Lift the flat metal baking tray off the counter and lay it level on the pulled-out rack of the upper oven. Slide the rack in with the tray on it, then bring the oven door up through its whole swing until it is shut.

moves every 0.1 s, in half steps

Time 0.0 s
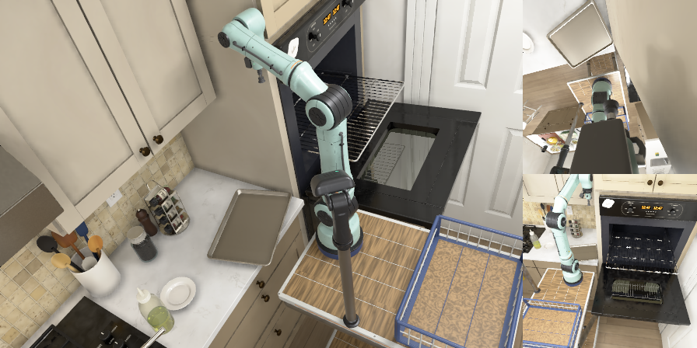C542 R467670552500600500553500585040e516660483

R501498497
R498506490
R491520480500498500500
R480542472500496500500
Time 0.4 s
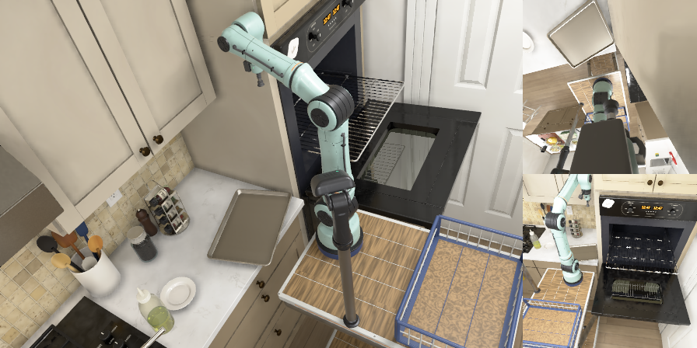C542 R465673550500600500552500586040e518660481

R470566465500494500500
R467584467500494500500
R467594471500494500500
R469598477501494502500
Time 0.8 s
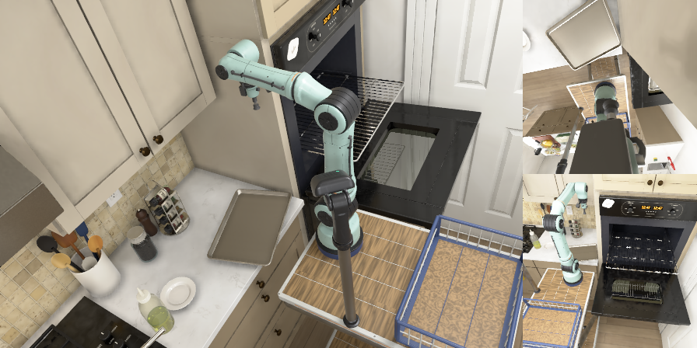C542 R458693544500600500548500588040e522660478

R468600480501494502500
R468600480500494500500
R468600480500494500500
R468598480500494500500
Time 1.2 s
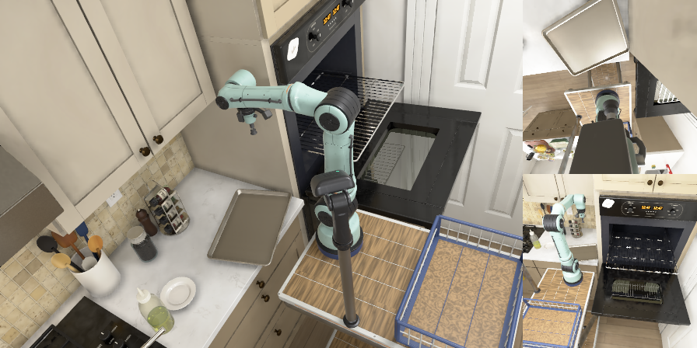C542 R451715540501600500544500590040e521660478

R468600480500494500500
R469598477501494502500
R470600479501494502500
R471600481500494500500
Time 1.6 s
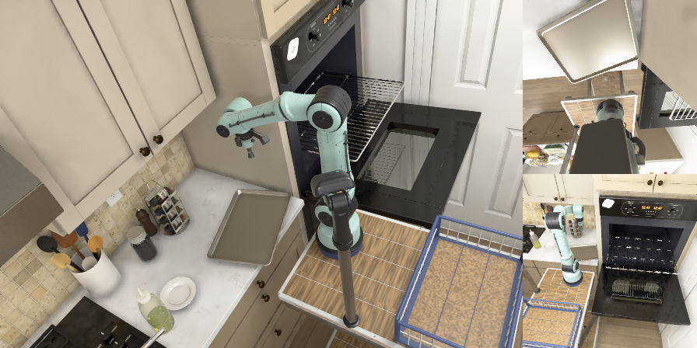C542 R443738535501600500540500592040e516660481

R471600481500494500500
R471598481501494502500
R472600482501494502500
R472600482500494500500
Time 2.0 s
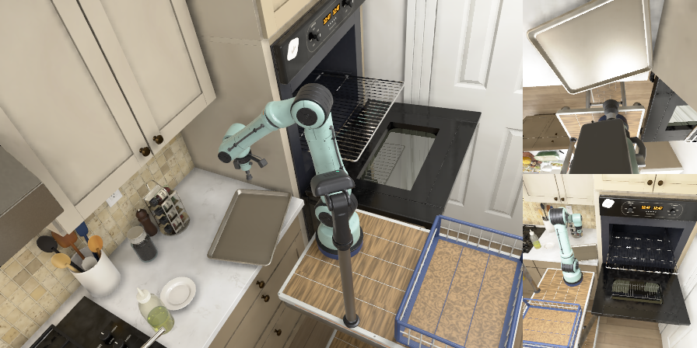C542 R437761531501600500535500594040e505660488

R471600481500494500500
R473600480501494502500
R474602481499494503500
R477598484498494501500
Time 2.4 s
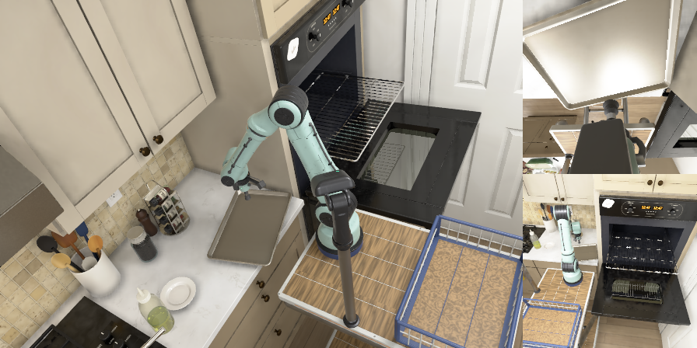C542 R430783528500600500531500595040e489663497

R483594488500494500500
R491576491
R497550495501498502500
R501526497
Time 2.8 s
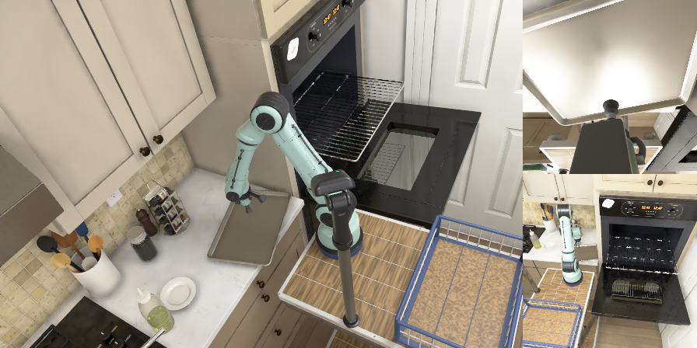C542 R428798526500600500528500596040e474669503

R502512499
hold
hold
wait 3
R503496496
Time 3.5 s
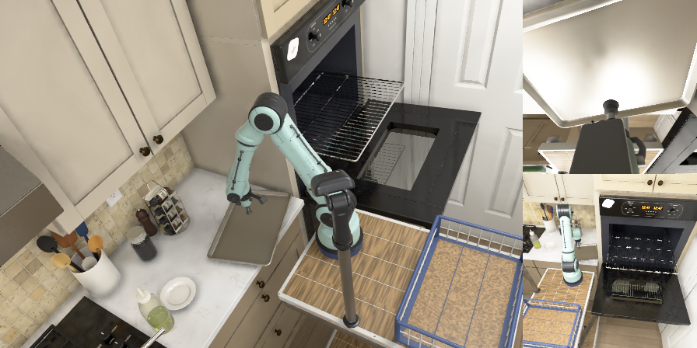C542 R428799526500600500528500596040e473670503

hold
hold
R502500499500500500460
R500516500
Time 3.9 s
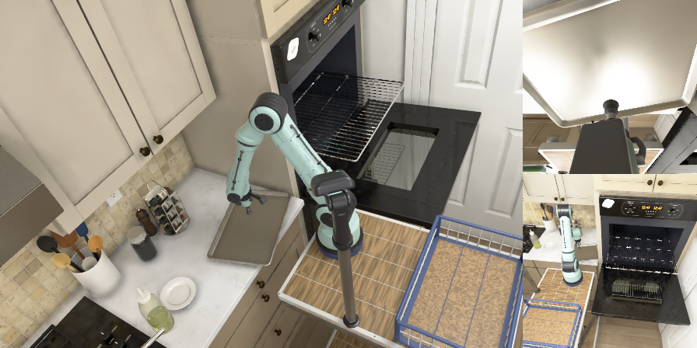C542 R428800526500600500528500596040e473670503

R499536503
R501560502
R501574502
R500568500
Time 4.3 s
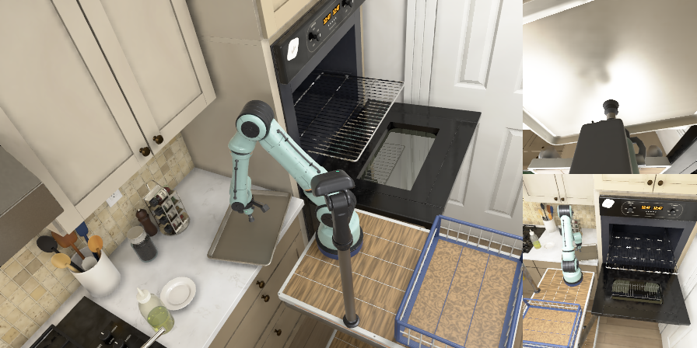C542 R428814527500600500528500596000e461676506

R500552500
R502536499
R502524499
R502512499
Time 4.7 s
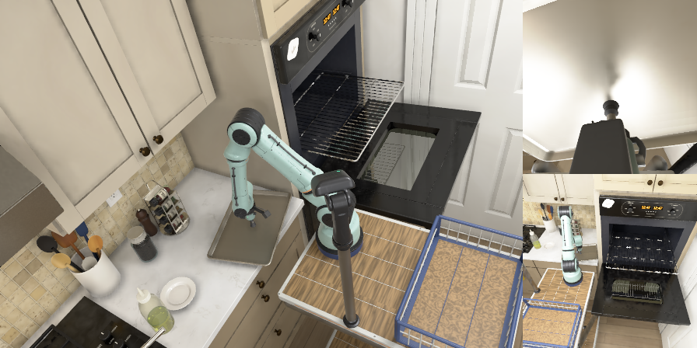C542 R428820527500600500528500596000e453682507

hold
hold
R500492496
R499472489
R496446482
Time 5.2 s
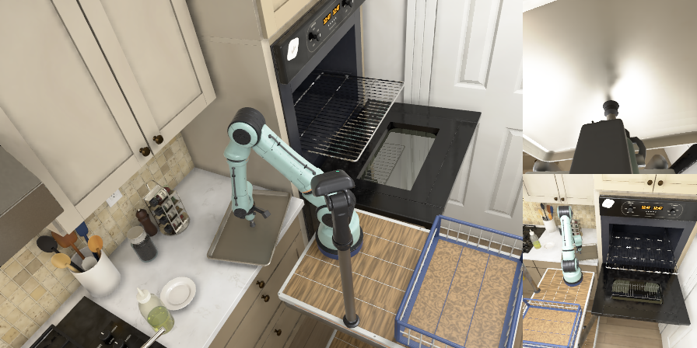C542 R428819526500600500528500596000e454681506

R493430477
R493440477
R497460484
R498478490
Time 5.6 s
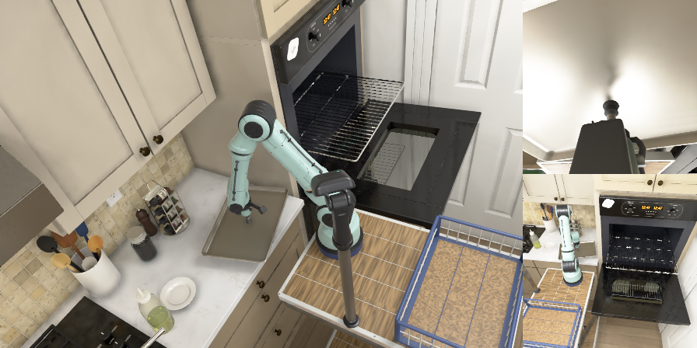C542 R426808522500600500528500596000e464674502

R498486496
R499492498
hold
hold
hold
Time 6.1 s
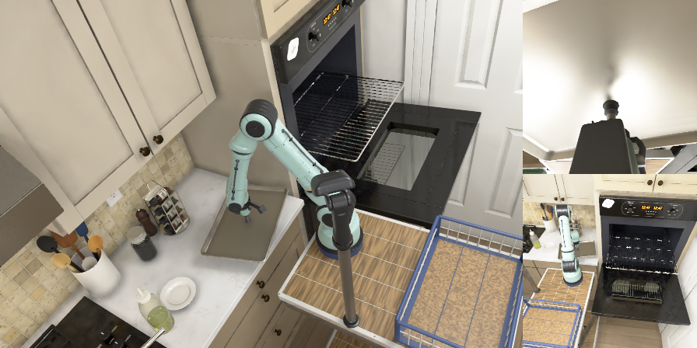C542 R426806521500600500528500596000e465673501

R504480498500502500500
R505462496500506500500
R506440490500510500500
R510424484500512500500
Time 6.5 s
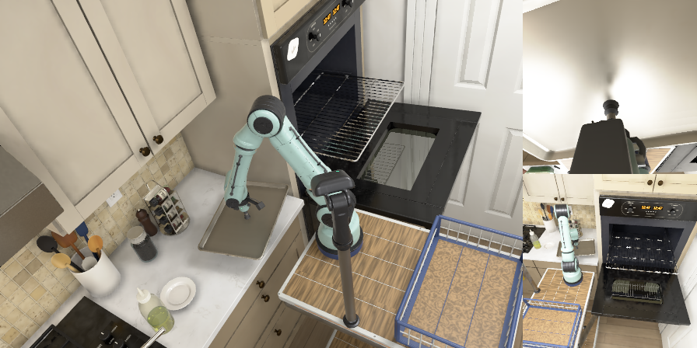C542 R427797520500600500534500594000e471670499

R519410474501512502500
R526400466501512502500
R533400458500512500500
R540404453499510498500
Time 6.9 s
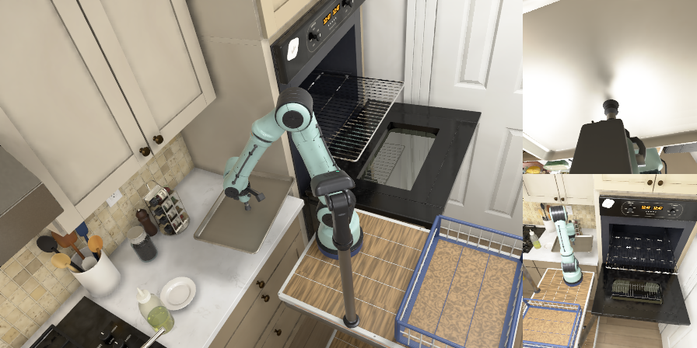C542 R432780513500600500542500591000e493662490

R544406448500506500500
R547408449500504500500
R551412449500504500500
R554414450498504501500
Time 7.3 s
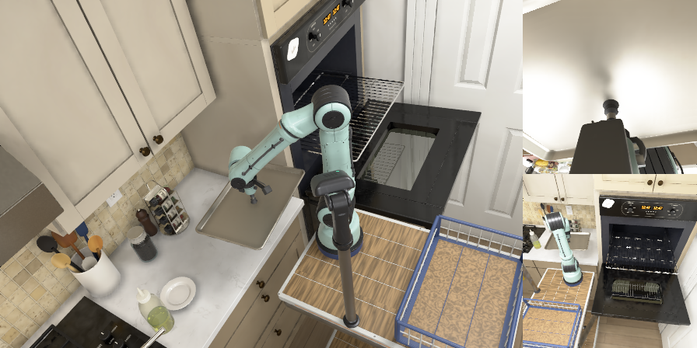C542 R444758501500600500546500589000e518660481

R559414452498504501500
R564416457500504500500e609522460
R568418461
R572420466500504500500
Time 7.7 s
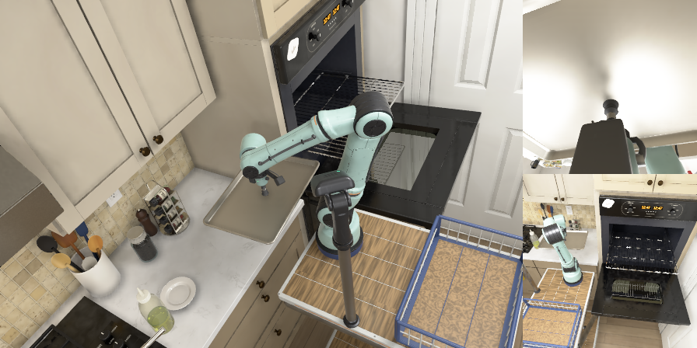C542 R456743493500600500548500588000e543665473

R578422474
R583424483500504500500
R588428494
R589432507500502500500
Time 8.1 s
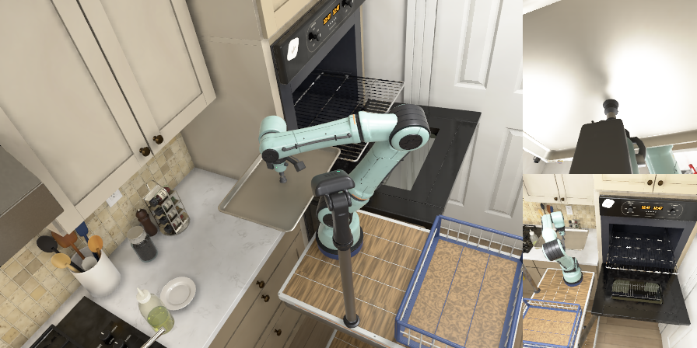C542 R476726489499600500551500586000e565675467

R592442521499502498500
R591450534
R586458552500502500500
R582468567e545538507
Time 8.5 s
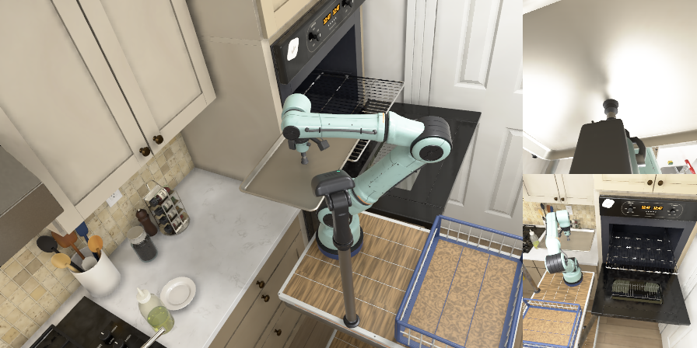C542 R496716499499600499552501585000e579686464

R576480577502502499500e538530515
R570488584e529524519
R564496589e524518524
R561500593502498499500
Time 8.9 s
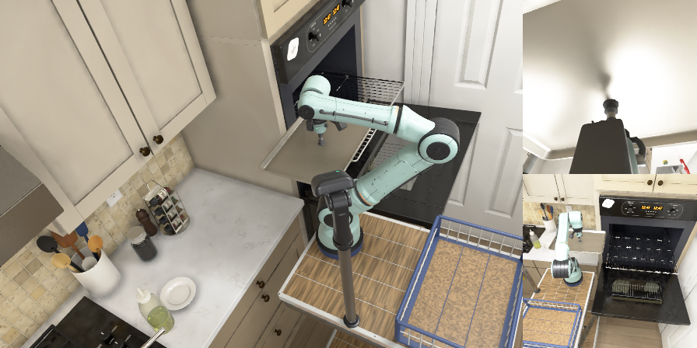C542 R511715517500600499552501585000e587692469

R558504594
R556508595
R555512593500498500500e515512542
R555516593e518514547
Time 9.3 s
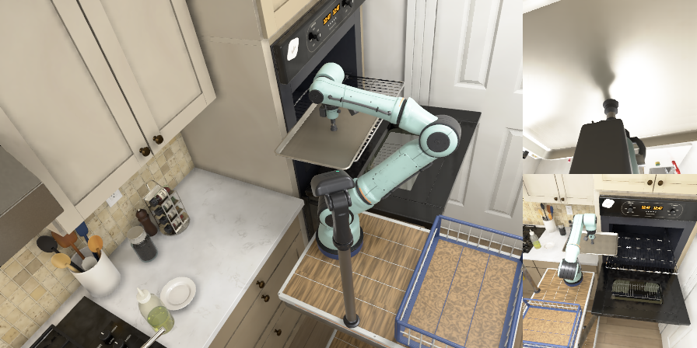C542 R522718535500600499551501586000e591694476

R555518593502498499500e515514546
R555520593e513514547
R554522592502498499500e514516549
R554524592502496499500e512518550
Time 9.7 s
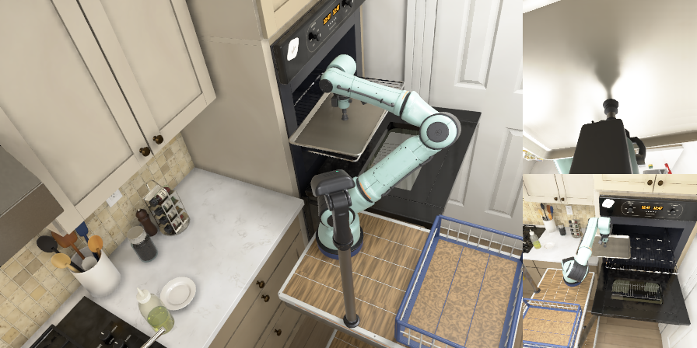C542 R535724558500600499549501587000e594698487

R554526592e513520551
R554528592502498499500e512522554
R552532591502498499500e509524557
R547532591502498499500e508524560
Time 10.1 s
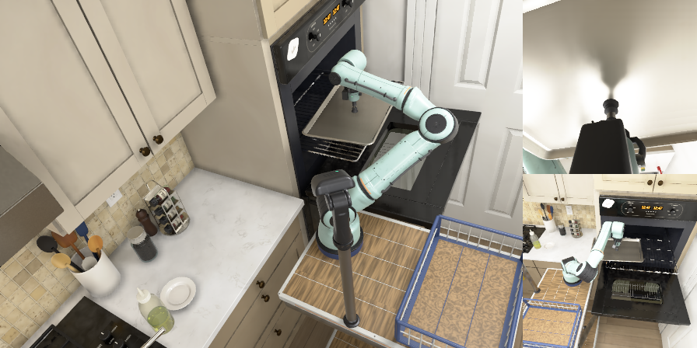C542 R547732578500600499547501588000e597703499

R542534593e504526565
R536538596e501526568
R527540595e496526572
R519540597e490528578
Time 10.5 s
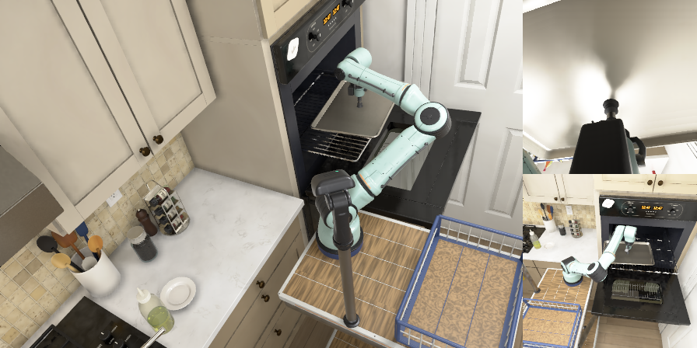C542 R554742599500600499547501588000e598710514

R508542598
R499544598
R490546595502502499500
R482548593502504499500
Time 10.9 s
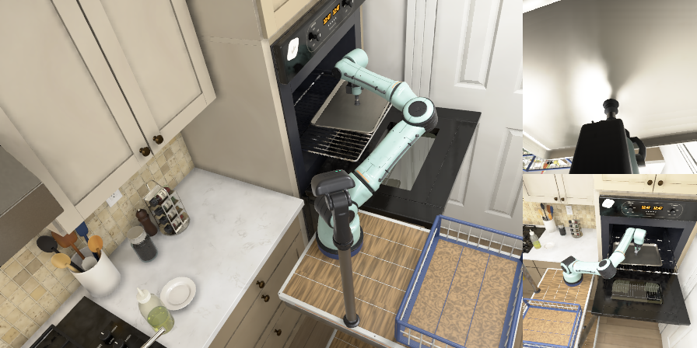C542 R553753620500600499548501588000e593716532

R477552588502504499500e462522575
R475556578502504499500e460512565
R479552559502506499500e468514550
R483548539
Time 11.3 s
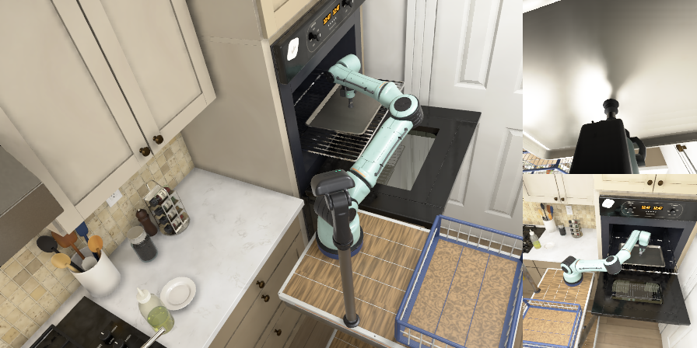C542 R549767635500600499552501586000e586721547

R491538519503504501500
R496526506
R499518498502500499500
R499514498
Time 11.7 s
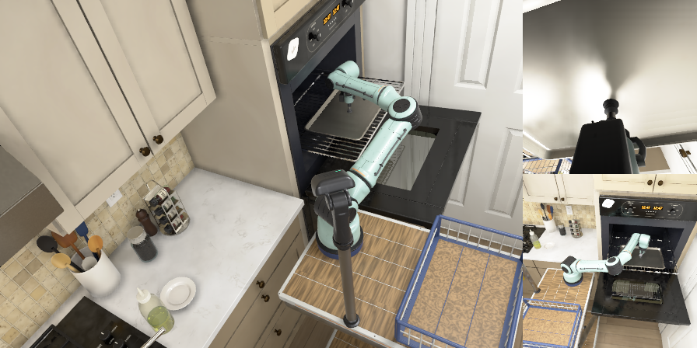C542 R548773637500600500553500585000e585725549

R501506497
hold
R501504497
hold
R501508497500500500530
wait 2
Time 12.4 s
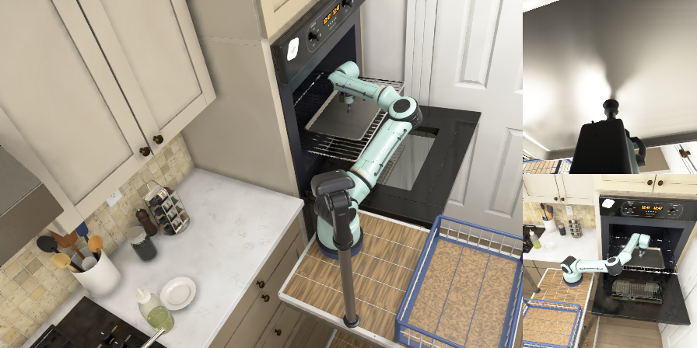C542 R548774637500600500553500585000e586725549

hold
R500496496
R504480494
R511464490
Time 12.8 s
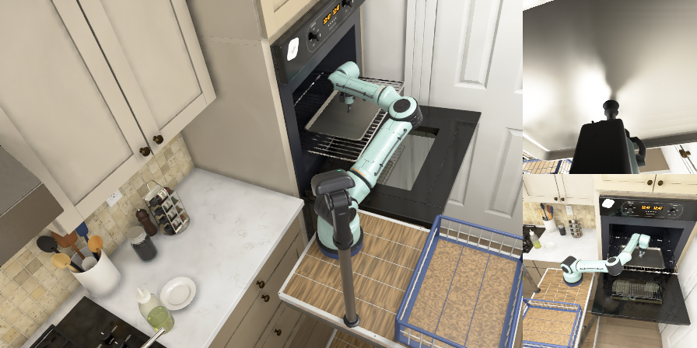C542 R548773637500600500553500585040e586724549

R532452478503500507500
R552450465509500515500
R572462451515500522500e565512417
R586476444517500527500e574526403
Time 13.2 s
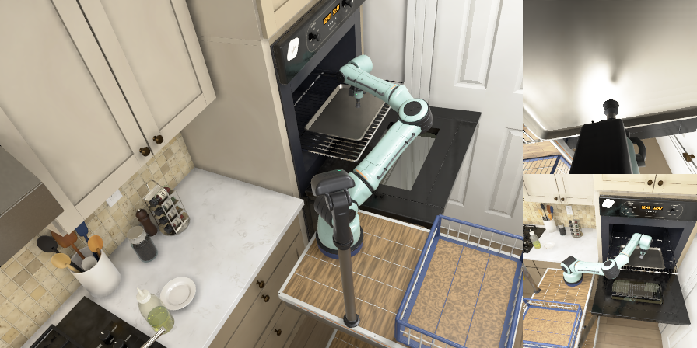C542 R559764630490599506553500585040e594723537

R594490441519500531500e564516392
R591502440518500529500e549504393
R585518442517500527500e535498402
R578534450517500527500e529508416
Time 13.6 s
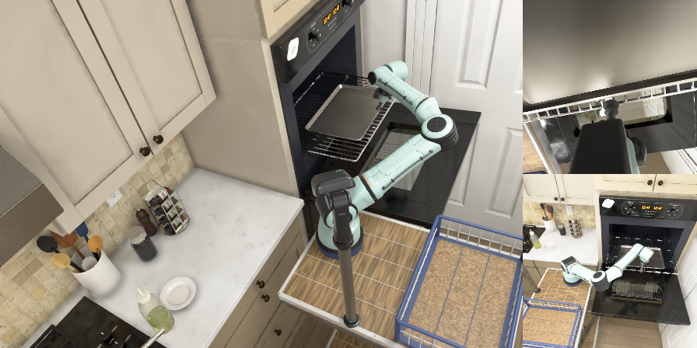C542 R579765618469593520553500585040e606725514

R557552462513500523500e522514439
R534568478509500515500e513512467
R505564496e502500495
R482550509501500502500e496498515
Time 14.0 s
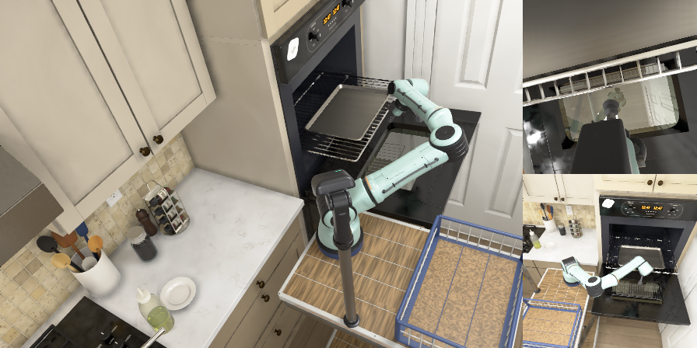C542 R587778613458587526553500585040e609727505

R466530518
R463512520
R463502520
R464498521
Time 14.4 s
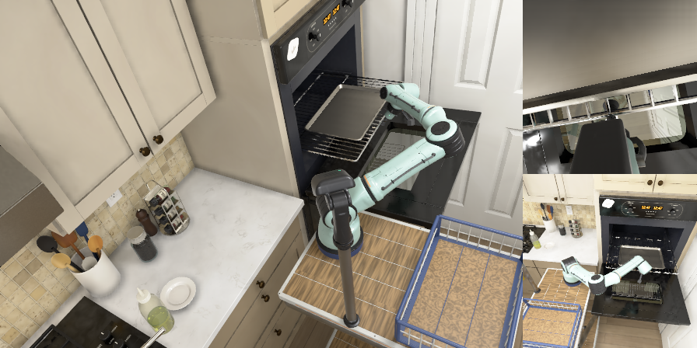C542 R579783618458587526553500585040e607726510

R451496527
R439496535
R427496543
R418496547
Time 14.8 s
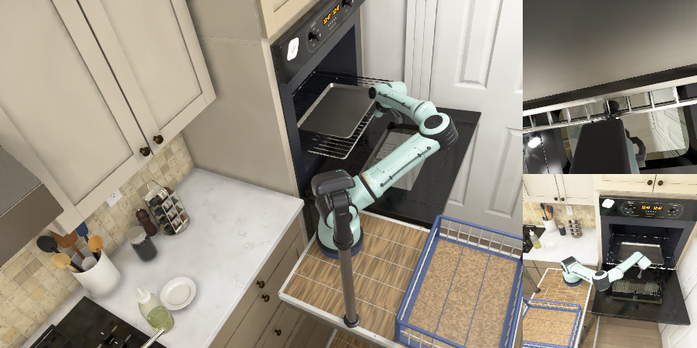C542 R567783625457587526553500585040e604725519

R413496550
R412496552
R412498552
R412498552
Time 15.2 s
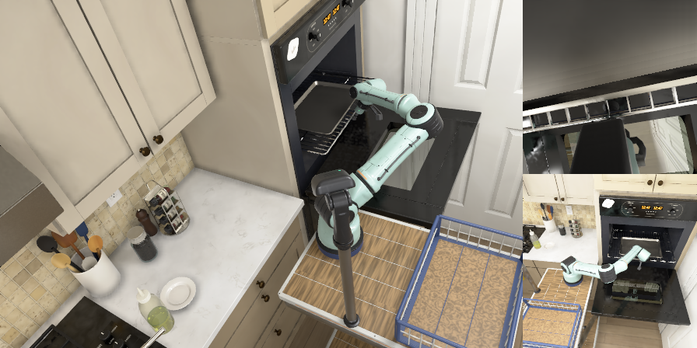C542 R549783637457587526553500585040e596723534

R413496550
R411496551
R415496549e453506564
R420496546
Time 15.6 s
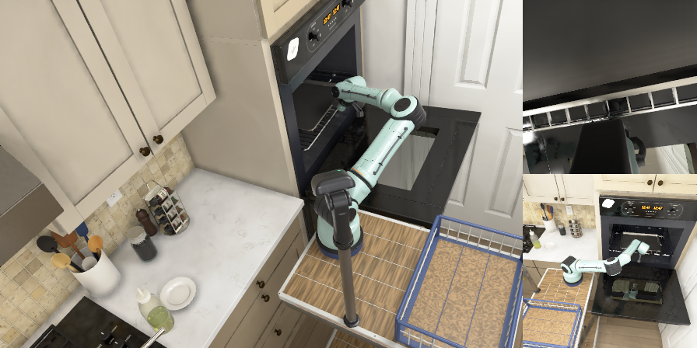C542 R533783647457587526553500585040e586723547

R439498535
R454496524
R466496518
R473496513
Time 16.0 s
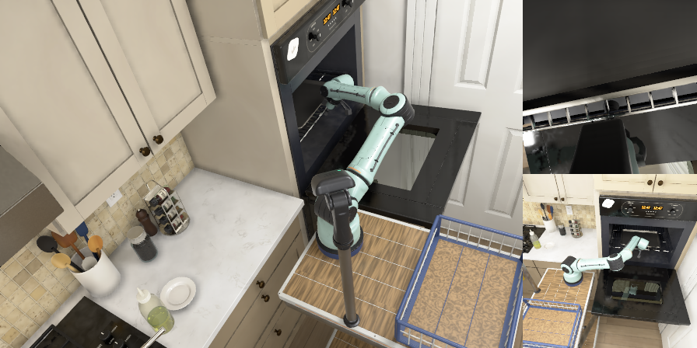C542 R520783655457587526553500585040e579724555

R485496505
hold
R488492503
hold
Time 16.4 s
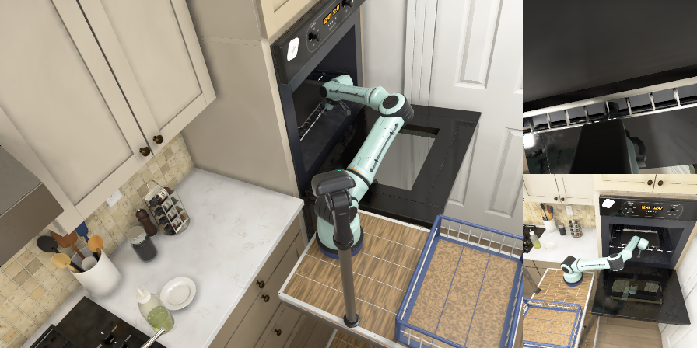C542 R520784655457586527553500585040e579724555

R490494502
R502500495
R517508485
R543518464497502499500
R565520445498504501500
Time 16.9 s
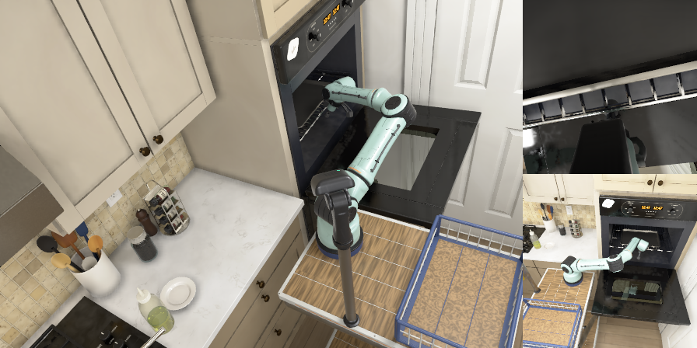C542 R524786651457586526553501585040e582724552

R573512430499506503500
R572504422499508507500
R571500420497510508500
R571502420495512509500
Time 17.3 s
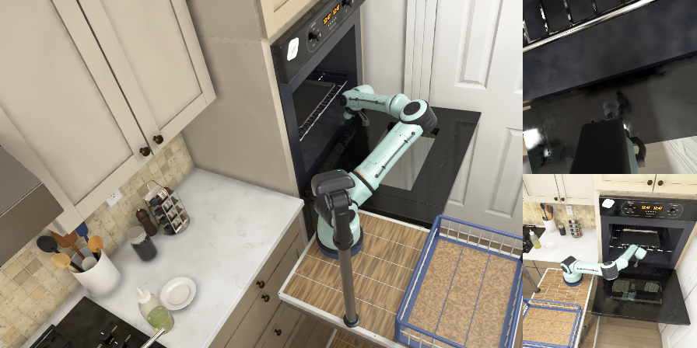C542 R540788636455585528558504581040e594722535

R570504418495512509500
R569504417496512511500e547510407
R567504418496510511500
R568506419496510511500
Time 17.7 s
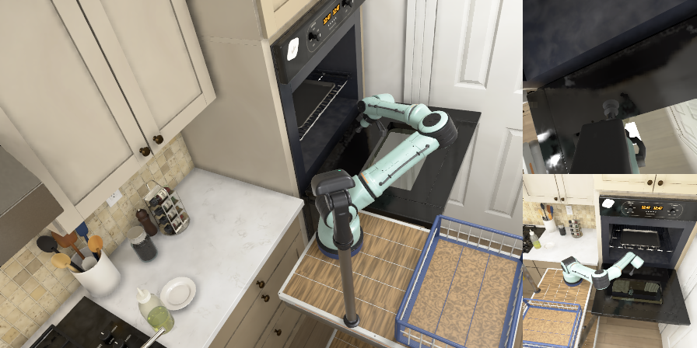C542 R555790618451582530565511575040e604723515

R568504419495512509500
R569506417495512509500
R567506418496510511500
R568504419496510511500
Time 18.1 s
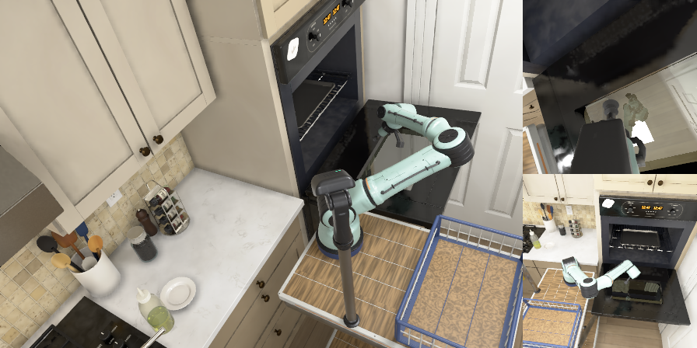C542 R570791600448579532570518569040e610726494

R568502419495510509500e512524408
R568502419495510509500e502508415
R571500420495510509500e492492422
R571500420497510508500e492500426
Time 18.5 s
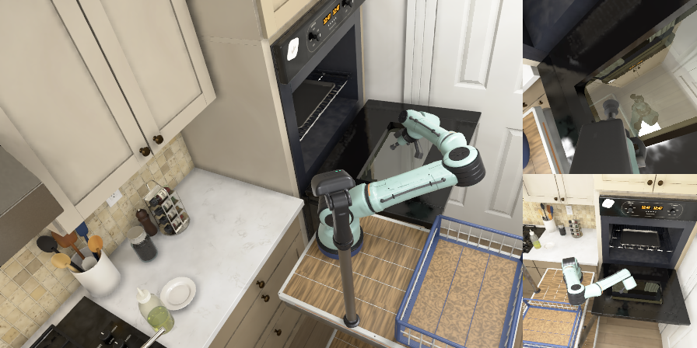C542 R586792583445576534574525562040e610727475

R571502420497508508500e493510428
R571504420495508509500e487496440
R572506422495508509500e486496447
R573506424495508509500
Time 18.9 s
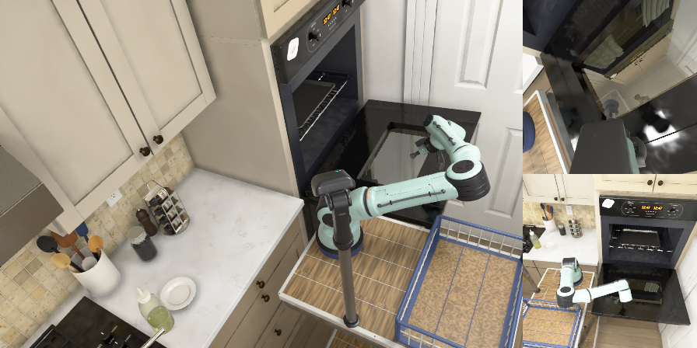C542 R602793566443574536576532557040e608728460

R573510424495510509500
R573514424494510510500e489500468
R572518427494508510500e492500477
R572522428494510510500e497514479
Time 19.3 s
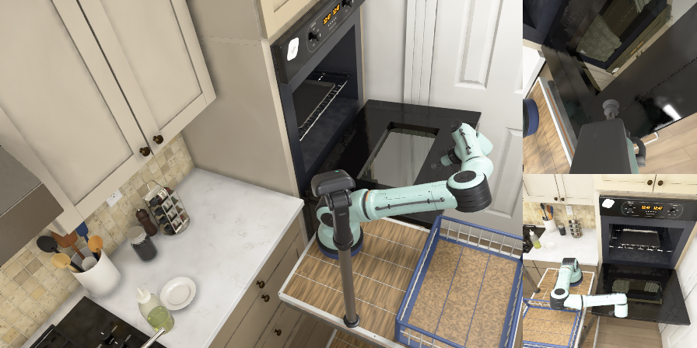C542 R618796550440571537577540550040e606730452

R571530429494510511500e499512489
R568538433494510511500e505518496
R561552438493512512500e509524505
R551568445492512515500e515530513
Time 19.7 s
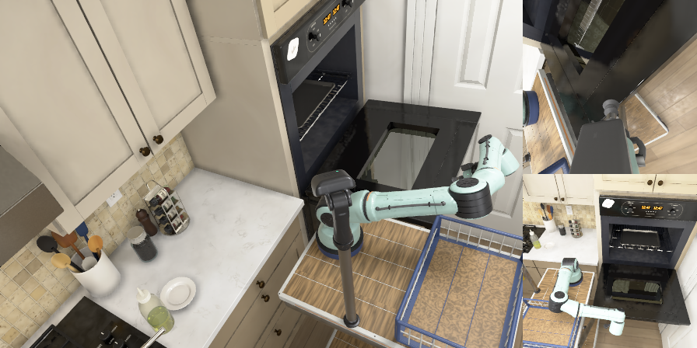C542 R633805535437567539577549541040e607734450

R536582459493512514500e517534523
R519592471493510512500e518540525
R499592489494508510500e518546520
R486582502496506506500
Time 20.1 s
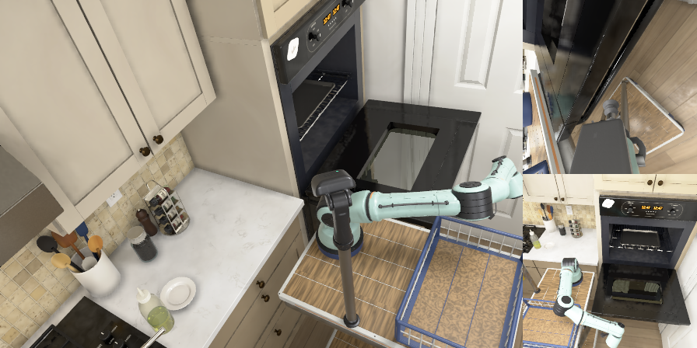C542 R637824529433562541574559532040e611744455

R482558509497504504500
R486534507
R491516504
R495508503
